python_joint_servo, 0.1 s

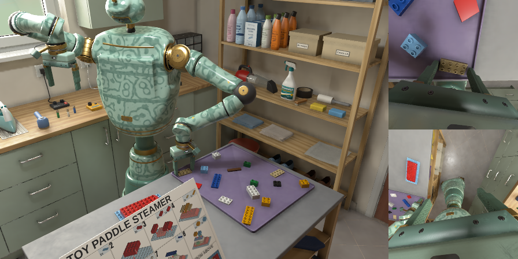R joints 126 25 -99 99 -96 111 -145, 403 -84 446, 0 0 -100, 0 -100 0, 110. L joints 30 73 -84 131 60 -76 139, 199 304 25, -1 0 -100, 75 -67 0, 70. Torso joints 448. Base. Camera 1313 772 838, -83 -31 -45, -35 94 -1
right.servo_j([2.196, 0.441, -1.734, 1.727, -1.672, 1.935, -2.523])
right.gripper.move(0.110)
left.servo_j([0.530, 1.281, -1.458, 2.293, 1.041, -1.331, 2.426])
left.gripper.move(0.070)
torso.move(0.448)
base.move(0.000, 0.000, 0.000)

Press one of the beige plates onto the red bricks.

left.servo_j([0.522, 1.273, -1.460, 2.280, 1.027, -1.321, 2.424])
